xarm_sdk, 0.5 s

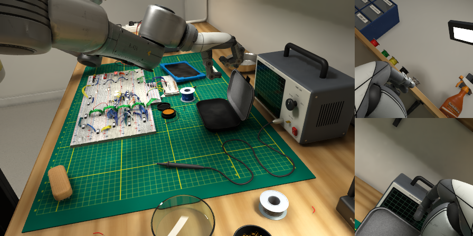R 798 -166 945, 38 3 -92, 92 0 38, 23, tips 15 23 122, 18 76 123, 7 47 80, -11 43 71. L 629 77 1205, 73 -68 10, -60 -71 -37, 104, tips 9 10 133, 25 -112 135, 7 -113 135, -11 -113 131. Camera 557 -792 1223, 12 84 -53, 98 -19 -8
right.set_servo_cartesian([797.5, -166.4, 945.1, 157.5, -1.6, 90.4])
right.set_gripper_position(185)
right.move_thumb(15.1, 22.5, 122.3)
right.move_index(17.5, 75.8, 123.2)
right.move_middle(6.6, 46.7, 80.3)
right.move_ring(-10.8, 43.1, 71.4)
left.set_servo_cartesian([629.0, 76.5, 1205.4, -74.1, -67.6, -147.6])
left.set_gripper_position(850)
left.move_thumb(8.8, 9.9, 133.1)
left.move_index(24.9, -112.5, 134.8)
left.move_middle(6.5, -112.5, 135.3)
left.move_ring(-11.4, -113.2, 131.3)

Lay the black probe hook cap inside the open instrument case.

right.set_servo_cartesian([767.7, -88.5, 913.9, 164.9, -2.8, 70.9])
right.set_gripper_position(89)
right.move_thumb(16.7, 31.3, 122.3)
right.move_index(18.6, 67.5, 123.5)
right.move_middle(6.6, 46.8, 79.7)
right.move_ring(-10.8, 43.0, 71.4)
left.set_servo_cartesian([629.9, 77.0, 1205.2, -74.0, -67.6, -147.6])
